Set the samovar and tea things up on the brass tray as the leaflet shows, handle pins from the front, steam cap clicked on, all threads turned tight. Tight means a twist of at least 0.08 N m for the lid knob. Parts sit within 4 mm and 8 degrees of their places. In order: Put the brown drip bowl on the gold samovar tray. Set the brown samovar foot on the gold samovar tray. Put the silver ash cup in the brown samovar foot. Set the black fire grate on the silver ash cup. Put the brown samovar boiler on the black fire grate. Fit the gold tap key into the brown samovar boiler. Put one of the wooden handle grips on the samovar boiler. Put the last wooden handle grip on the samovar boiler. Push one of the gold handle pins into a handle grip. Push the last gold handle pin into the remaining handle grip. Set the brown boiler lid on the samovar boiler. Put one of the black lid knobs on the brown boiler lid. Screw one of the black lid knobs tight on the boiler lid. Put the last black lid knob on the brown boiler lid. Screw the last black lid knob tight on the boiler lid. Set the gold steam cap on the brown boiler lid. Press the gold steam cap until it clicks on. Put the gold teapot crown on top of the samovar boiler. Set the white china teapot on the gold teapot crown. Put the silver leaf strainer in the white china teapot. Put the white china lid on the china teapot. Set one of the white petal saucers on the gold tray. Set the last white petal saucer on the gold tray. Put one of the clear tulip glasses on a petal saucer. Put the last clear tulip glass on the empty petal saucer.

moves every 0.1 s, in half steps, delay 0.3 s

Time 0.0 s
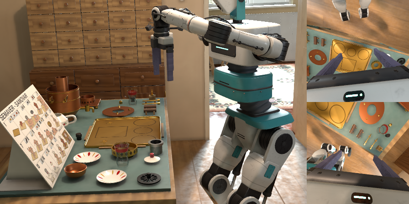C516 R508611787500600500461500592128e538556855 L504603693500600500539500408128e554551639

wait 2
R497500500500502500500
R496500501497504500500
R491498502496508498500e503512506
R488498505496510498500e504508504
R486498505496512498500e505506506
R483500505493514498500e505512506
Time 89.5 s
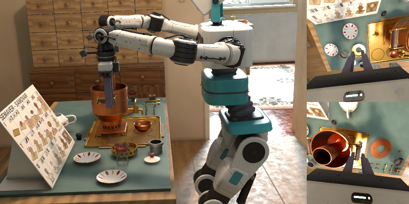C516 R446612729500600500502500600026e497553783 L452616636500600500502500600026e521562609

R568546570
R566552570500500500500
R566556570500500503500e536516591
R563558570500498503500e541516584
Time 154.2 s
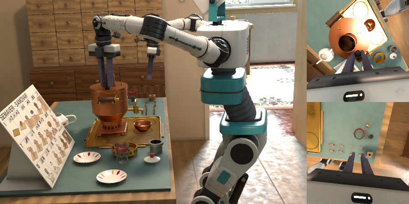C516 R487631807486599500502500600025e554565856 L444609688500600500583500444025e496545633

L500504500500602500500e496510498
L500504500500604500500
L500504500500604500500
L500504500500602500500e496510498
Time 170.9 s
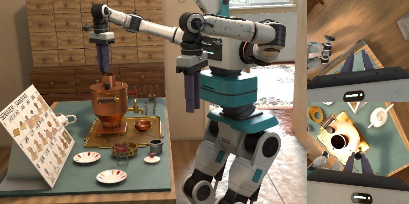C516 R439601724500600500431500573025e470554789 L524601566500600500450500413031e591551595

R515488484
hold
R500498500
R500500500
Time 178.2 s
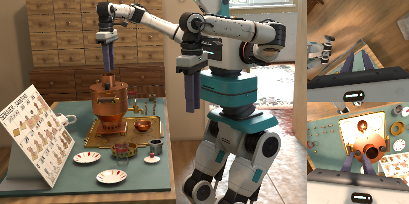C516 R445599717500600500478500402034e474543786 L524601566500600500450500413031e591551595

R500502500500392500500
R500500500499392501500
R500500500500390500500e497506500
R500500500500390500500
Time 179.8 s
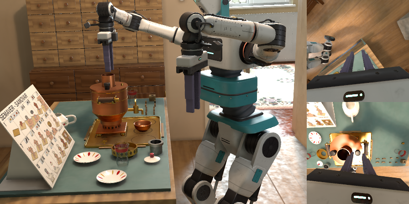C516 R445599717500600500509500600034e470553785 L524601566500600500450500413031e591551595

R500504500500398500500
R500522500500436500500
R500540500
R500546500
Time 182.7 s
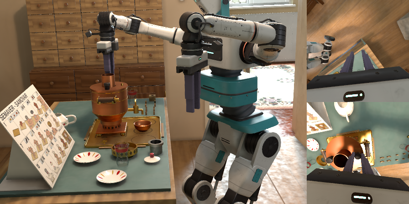C516 R445609717500600500542500591025e469557787 L524601566500600500450500413031e591551595

R500504503500610500500
R500504503501610499500
R500504500501610499500
R501504501500610500500e504488502
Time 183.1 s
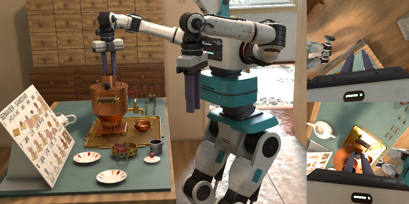C516 R445609717500600500595500531025e470555787 L524601566500600500450500413031e591551595

R501504501500610500500
R501504501500610500500
R500504500501610499500
R500504500500608497500e504486499
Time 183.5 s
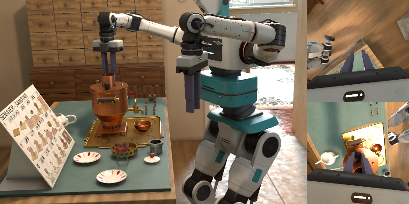C516 R445609717499600500587500451025e471553787 L524601566500600500450500413031e591551595

R501504501500608500500
R501504499500610500500
R501504499500610500500
R501504499500610500500
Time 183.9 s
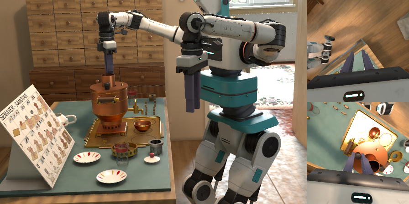C516 R445609717500600500524500403025e471550787 L524601566500600500450500413031e591551595

R501502499499610499500
R501502499499608499500e506486500
R500502500500608500500
R500502500500610500500
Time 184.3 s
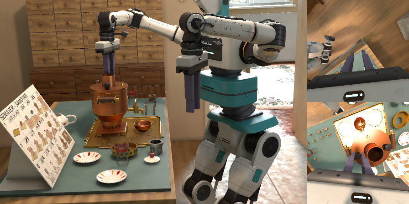C516 R445609717500600500445500416025e472548787 L524601566500600500450500413031e591551595

R499502499500602500500
R499502499500564500500
R499502499500524500500
hold
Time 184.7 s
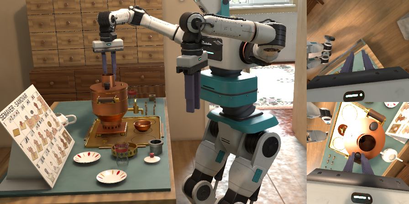C516 R445609717500600500402500482025e473545787 L524601566500600500450500413031e591551595

hold
R499502499500498500510
R499502499500498500506
hold
hold
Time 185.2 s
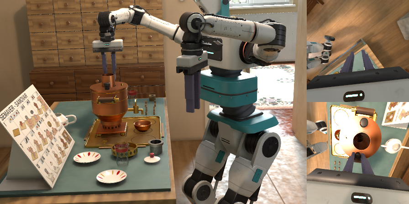C516 R445609717500600500400500501025e474545787 L524601566500600500450500413031e591551595

hold
hold
R500496500
R500478500
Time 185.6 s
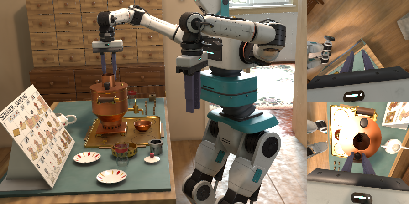C516 R445609717500600500400500501031e474545786 L524601566500600500450500413031e591551595

R500458500
R501450501e512476495
R500456500500494500500
R500476500500456500500
R500492500500414500500
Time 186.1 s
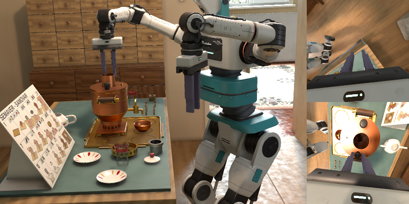C516 R445605717500600500400500501031e474543786 L524601566500600500450500413031e591551595

R500500500500394500500
R500500500500390500500
R500502500500390500500
R499502501500390500500e496508501
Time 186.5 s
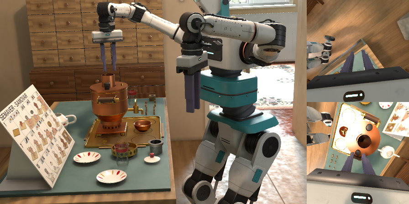C516 R445599717500600500405500469031e475542785 L524601566500600500450500413031e591551595

R500502500500392500500
R500498500500392500500
R500500500500390500500
R500500500500390500500
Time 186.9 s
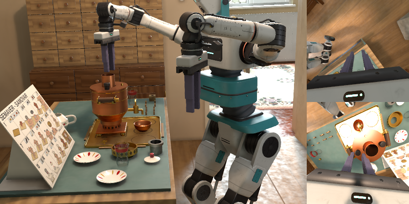C516 R445599717500600500459500409031e473545785 L524601566500600500450500413031e591551595

R500500500499390501500
R500500500499390501500e497508503
R500500500500392500500
R500500500500392500500
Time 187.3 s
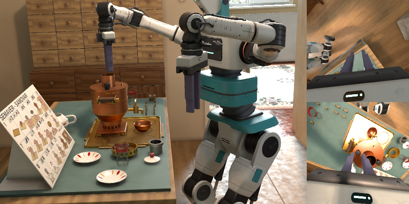C516 R445599717500600500538500408031e472548785 L524601566500600500450500413031e591551595

R500502500500390500500
R500500500500390500500
R500500500500390500500e497504497
R500500500500392500500
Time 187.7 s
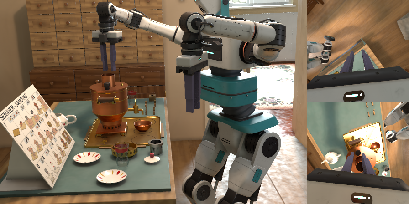C516 R445599717500600500593500465031e471550785 L524601566500600500450500413031e591551595

R500500500500392500500
R500500500500390500500
R500500500500390500500e499502496
R500500500501390501500e505488503
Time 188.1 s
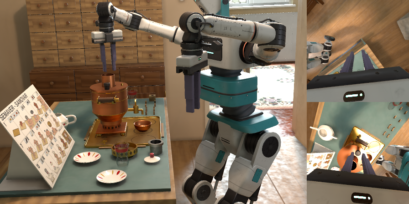C516 R445599717500600500590500544031e470552785 L524601566500600500450500413031e591551595

R500500500500390500500
R501500499500392500500
R500502500500392500500
R500500500500390500500e499504499
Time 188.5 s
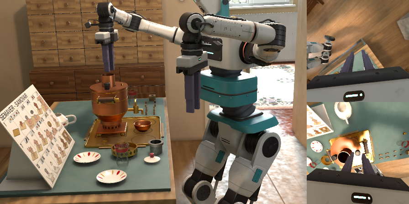C516 R445599717500600500528500596031e470552785 L524601566500600500450500413031e591551595

R500500500500390500500
R500502500500398500500
R500522500500436500500
R500542500
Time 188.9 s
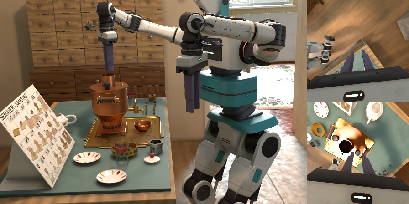C516 R445599717500600500449500586031e470554785 L524601566500600500450500413031e591551595

R499548501
R499540501
R500524500500500500500
hold
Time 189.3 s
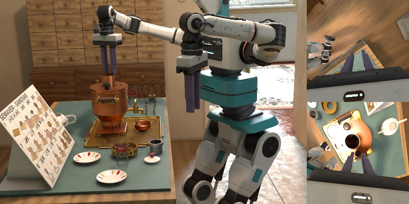C516 R445603717500600500415500552031e469557785 L524601566500600500450500413031e591551595

hold
R500500500500500500486
hold
hold
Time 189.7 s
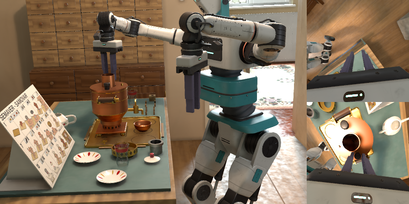C516 R445609717500600500415500552031e469559786 L524601566500600500450500413031e591551595

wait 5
R500502500
R500504500500508500500
R500504500500544500500
R500504500500582500500e503490503
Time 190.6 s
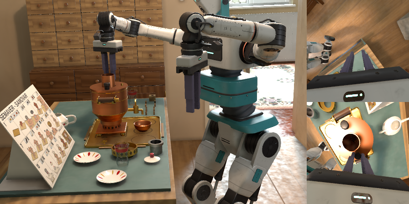C516 R445609717500600500415500552025e469559786 L524601566500600500450500413031e591551595

R500504500500600500500
R500504500500606500500
R500504500500606500500
R500504500500606500500
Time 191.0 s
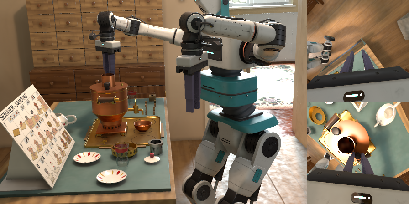C516 R445609717500600500442500582025e469558787 L524601566500600500450500413031e591551595

R500504500500606500500e503490500
R500504500501606499500
R499504501501606499500
R499504501500606500500
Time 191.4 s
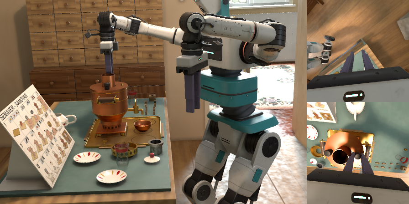C516 R445609717500600500517500599025e469557787 L524601566500600500450500413031e591551595

R500504503500606500500e503488500
R501504501500606500500
R501504501500606500500
R501504501501604499500
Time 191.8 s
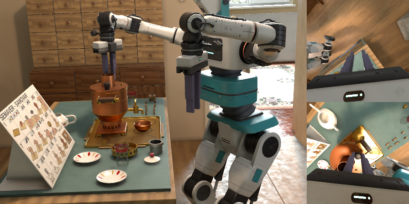C516 R445609717500600500582500558025e470556787 L524601566500600500450500413031e591551595

R501504501501604499500
R501504501500606500500e504488502
R501504501500606500500
R501504501500606500500
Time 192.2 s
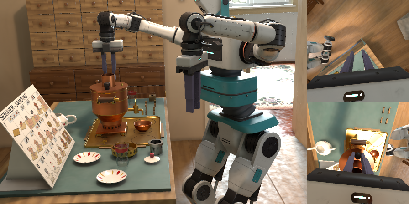C516 R445609717500600500599500484025e470554787 L524601566500600500450500413031e591551595

R500504500499606499500
R500504500499606499500e504486499
R500504500500606500500
R500504500500606500500
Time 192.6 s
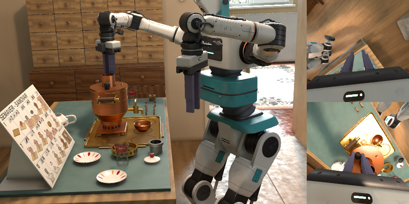C516 R445609717499600500558500419025e471551787 L524601566500600500450500413031e591551595

R501502499499604499500
R501502499499604499500
R501502499500606500500
R501502499500606500500e507484499
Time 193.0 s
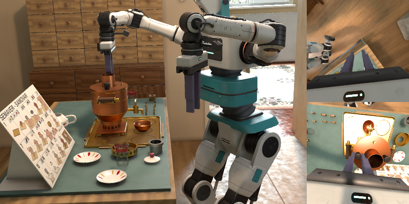C516 R445609717499600500484500401025e472549787 L524601566500600500450500413031e591551595

R501502499499604499500
R500502500500596500500
R500502500500560500500
R499502499500522500500
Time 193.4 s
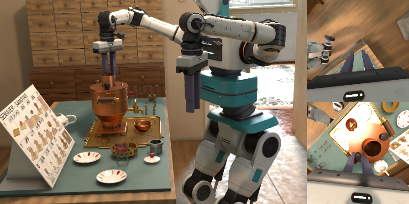C516 R445609717500600500419500442025e473546787 L524601566500600500450500413031e591551595

hold
hold
R500502500500500500510
R500502500500500500506
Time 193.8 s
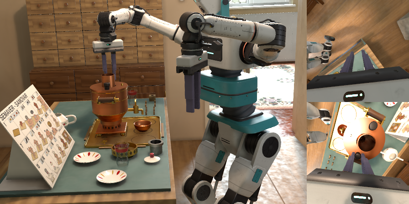C516 R445609717500600500403500475025e474545787 L524601566500600500450500413031e591551595

hold
hold
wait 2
R500496500
R500476500
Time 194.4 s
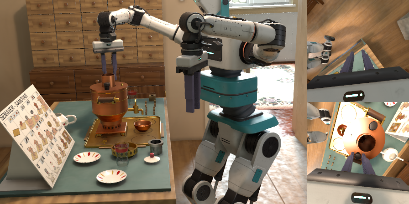C516 R445610717500600500403500475031e474545787 L524601566500600500450500413031e591551595

R500456500
R500450500
R500456500500494500500
R500474500500462500500
R500492500500428500500e499502499
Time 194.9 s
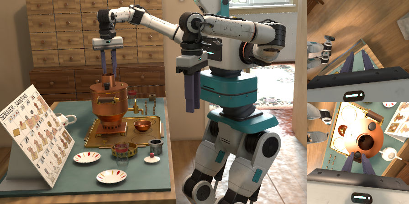C516 R445605717500600500403500475031e474543786 L524601566500600500450500413031e591551595

R500500500500412500500e497504500
R500502500500408500500
R500502500500408500500
R500502500500408500500
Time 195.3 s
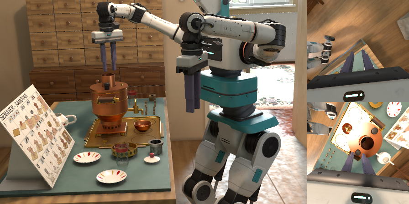C516 R445599717500600500414500450031e475542785 L524601566500600500450500413031e591551595

R500500500500410500500
R500500500500410500500
R500500500500408500500
R500500500500408500500
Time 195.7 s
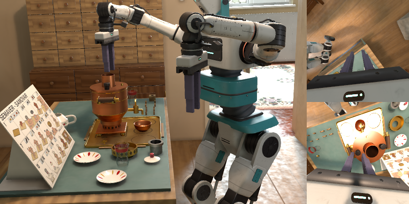C516 R445599717500600500466500406031e474544785 L524601566500600500450500413031e591551595

R500500500500408500500e499504501
R500504500500416500500
R500522500500448500500
R500542500500480500500
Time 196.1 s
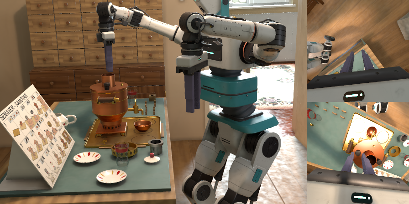C516 R445599717500600500533500405031e472547785 L524601566500600500450500413031e591551595

R500548500
R500542500
R500524500
R500508500
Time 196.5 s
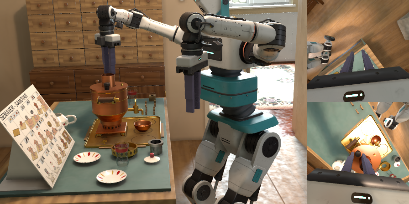C516 R445603717500600500568500427031e471550786 L524601566500600500450500413031e591551595

hold
R500500500500500500486
hold
hold
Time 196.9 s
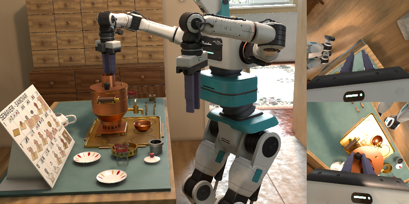C516 R445609717500600500568500426031e471552787 L524601566500600500450500413031e591551595

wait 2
R500504500
R500508500500508500490
R500508500500540500500
R500508500500574500500
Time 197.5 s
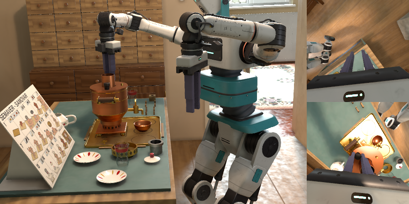C516 R445609717500600500568500426025e471552787 L524601566500600500450500413031e591551595

R500508500500590500500e504490502
R500508500500594500500e505488503
R500508500500596500500e503490497
R500508500499596499500e503492500
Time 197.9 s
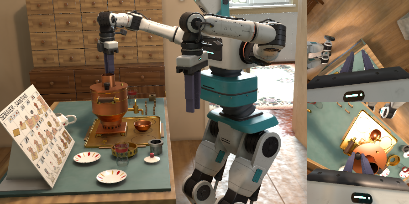C516 R445609717500600500537500407025e471552787 L524601566500600500450500413031e591551595

R500508500499596499500
R500508500500596500500
R500508500500594500500
R500508500499594499500
